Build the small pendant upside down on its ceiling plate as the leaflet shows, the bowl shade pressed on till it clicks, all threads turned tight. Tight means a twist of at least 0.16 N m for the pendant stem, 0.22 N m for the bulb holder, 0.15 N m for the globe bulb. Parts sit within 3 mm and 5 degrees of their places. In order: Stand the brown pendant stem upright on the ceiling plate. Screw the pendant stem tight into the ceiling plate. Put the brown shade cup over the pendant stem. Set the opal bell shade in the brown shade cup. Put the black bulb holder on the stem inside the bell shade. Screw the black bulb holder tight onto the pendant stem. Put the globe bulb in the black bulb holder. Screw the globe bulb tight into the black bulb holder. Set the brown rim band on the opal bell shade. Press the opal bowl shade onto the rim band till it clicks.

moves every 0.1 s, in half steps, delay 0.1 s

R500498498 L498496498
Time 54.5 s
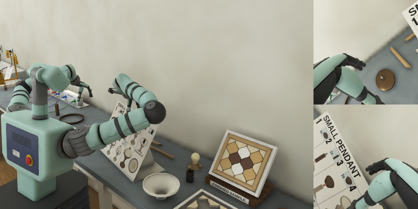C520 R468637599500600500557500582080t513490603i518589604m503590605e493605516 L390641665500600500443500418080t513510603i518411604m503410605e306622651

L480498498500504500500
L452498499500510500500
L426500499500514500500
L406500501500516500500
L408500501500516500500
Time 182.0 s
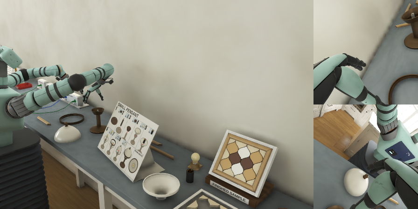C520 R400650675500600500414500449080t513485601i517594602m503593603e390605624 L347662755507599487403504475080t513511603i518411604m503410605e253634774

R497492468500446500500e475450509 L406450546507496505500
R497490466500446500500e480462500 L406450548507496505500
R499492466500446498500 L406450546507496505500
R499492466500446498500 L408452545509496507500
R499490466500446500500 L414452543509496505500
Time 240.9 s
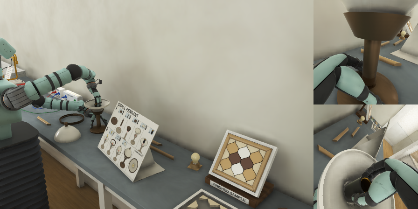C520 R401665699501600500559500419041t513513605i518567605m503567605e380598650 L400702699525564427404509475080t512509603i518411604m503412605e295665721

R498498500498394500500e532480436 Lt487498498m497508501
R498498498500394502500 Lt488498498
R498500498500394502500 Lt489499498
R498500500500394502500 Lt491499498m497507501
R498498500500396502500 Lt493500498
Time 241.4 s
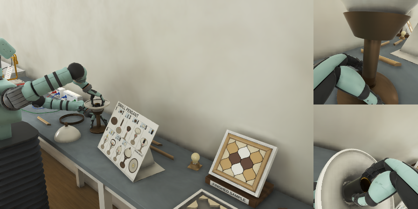C520 R400665699501600500600499510041t513513605i518566605m503567605e389592632 L400703699525564427404509475080t513509603i518411604m503412605e295665721

R498498500500396502500 Lt492500498
R498500498500394502500 Lt497501499
R500500498500394502500 Lt498501499m497507502
R500500498500402502500 Lt496501499
R502498500502440502500 Lt494501499m496506502
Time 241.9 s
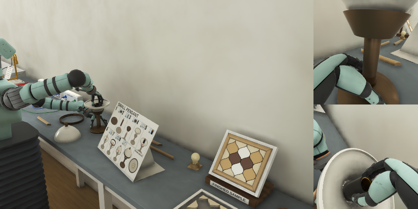C520 R400665699501600499544501590041t513513605i518566605m503567605e395596610 L400703699525564427404509475080t516510602i518411604m504411605e295665721

Lt497501499m496506501
R500498502500498500500 Lt494501499
Lm495506501
Rt500503500i500497500m500497500 Lm495506501
Rt500505500i500495500m500495500
R498498500t500505500i500495500
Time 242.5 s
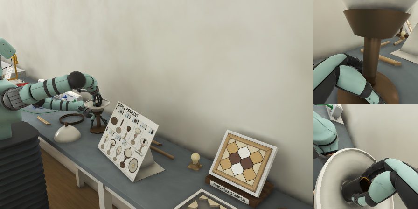C520 R400665699501600500527500596040t513513605i518566605m503566605e395598607 L400703699525564427404510475080t515510602i518411604m504411606e295666721

R498498500500502500500t500502500i500498500 Lt494500499
Rt500511498i500494499m500498499 Lm495505501
R498498500500506500500t502526492i499484495m501493497
R498498500500512500500t504538484i499476492m501488496 Lt494499499m495505500
R498498502498528500500t504534487i499478493m501489497 Lt498499499
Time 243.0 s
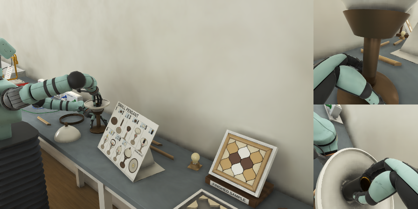C520 R400665699501600500529500596031t513518604i518561605m503562605e395597607 L400703699525564427404509475080t515510602i518411604m504411605e295666721

R498498502500546500500i499477493m500488497 Lt495498500
R498498502500572500500t503530489i499480494m500489497 Lt495497500
R500498502500594500500t503525492i499483496m500492498 Lt497496501
R500498504500602500500t502519495i500487497m501494499 Lt495496501
R500498502500604500500t501514497i500491498m501496499 Lm495506502
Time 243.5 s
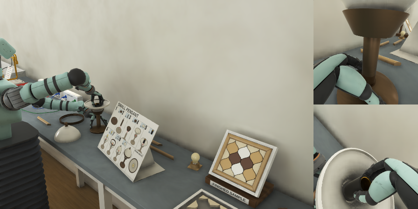C520 R400665699500600500575500566030t513518604i518561605m502561605e394595615 L400703699525564427403509476080t515509602i518411604m504410605e295666720

R500498502500604498500t501510498i500493499m501497500 Lm495507502
R500498502498604498500t501508498i499495499m501498499
R500498500498604500500t501507498i499496499
R500498500500604500500t502510498i499494499m500497499
R500498500500604500500t503516497i499491498m500496499
